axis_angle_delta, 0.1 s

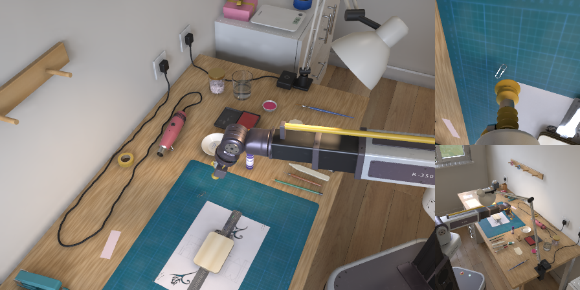R 630 -416 76, 26 -20 -94, -84 43 -33, 40. Camera 854 337 1061, -20 -65 -73, -94 33 -3

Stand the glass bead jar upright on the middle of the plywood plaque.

position: -2.1 -5.4 0.6; rotation: -0.82 0.47 -0.33 0.9
